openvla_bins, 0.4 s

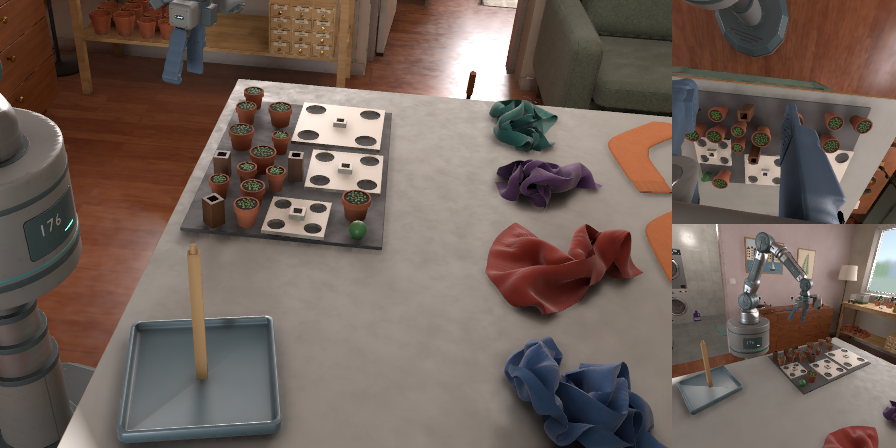R -290 -319 1523, -9 81 58, 28 -53 80, 90. Base. Camera 1679, 5 -82 -57

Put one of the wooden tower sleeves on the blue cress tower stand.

142 162 126 141 88 162 113 128 128 128
